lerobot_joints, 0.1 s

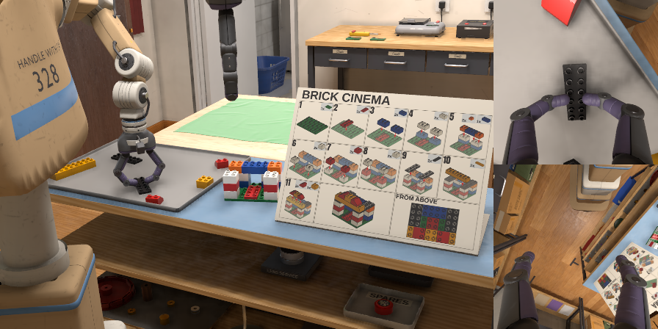R joints 136 14 -110 90 -84 44 71, 375 -163 410, 0 0 -100, 0 100 0, 126, tips 0 -74 146, 0 74 147. L joints 63 86 -117 121 -40 -27 130, 147 450 9, 0 0 -100, -96 -29 0, 17, tips 0 18 130, 0 -16 130. Torso joints 636. Base. Camera 362 -989 594, 3 93 -36, 100 -6 -5
{"right_j1.pos": 136.4, "right_j2.pos": 13.8, "right_j3.pos": -109.7, "right_j4.pos": 90.3, "right_j5.pos": -83.9, "right_j6.pos": 44.5, "right_j7.pos": 70.9, "right_grip.pos": 100, "right_thumb_x.pos": 0.0, "right_thumb_y.pos": -74.4, "right_thumb_z.pos": 146.1, "right_index_x.pos": 0.0, "right_index_y.pos": 73.6, "right_index_z.pos": 146.7, "left_j1.pos": 62.8, "left_j2.pos": 85.8, "left_j3.pos": -117.4, "left_j4.pos": 121.3, "left_j5.pos": -40.3, "left_j6.pos": -27.0, "left_j7.pos": 130.1, "left_grip.pos": 14, "left_thumb_x.pos": 0.0, "left_thumb_y.pos": 17.6, "left_thumb_z.pos": 129.9, "left_index_x.pos": 0.0, "left_index_y.pos": -16.2, "left_index_z.pos": 130.2, "t1.pos": 635.7, "forward.pos": 0.0, "left.pos": 0.0, "turn_left.pos": 0.0}

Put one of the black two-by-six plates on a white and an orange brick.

{"right_j1.pos": 136.4, "right_j2.pos": 13.8, "right_j3.pos": -109.7, "right_j4.pos": 90.3, "right_j5.pos": -83.9, "right_j6.pos": 44.4, "right_j7.pos": 71.0, "right_grip.pos": 100, "right_thumb_x.pos": 0.0, "right_thumb_y.pos": -74.4, "right_thumb_z.pos": 146.1, "right_index_x.pos": 0.0, "right_index_y.pos": 73.6, "right_index_z.pos": 146.8, "left_j1.pos": 63.3, "left_j2.pos": 86.4, "left_j3.pos": -117.0, "left_j4.pos": 122.1, "left_j5.pos": -41.4, "left_j6.pos": -27.0, "left_j7.pos": 130.5, "left_grip.pos": 2, "left_thumb_x.pos": 0.0, "left_thumb_y.pos": 12.0, "left_thumb_z.pos": 127.0, "left_index_x.pos": 0.0, "left_index_y.pos": -8.6, "left_index_z.pos": 126.8, "t1.pos": 635.7, "forward.pos": 0.1, "left.pos": 0.0, "turn_left.pos": 0.0}
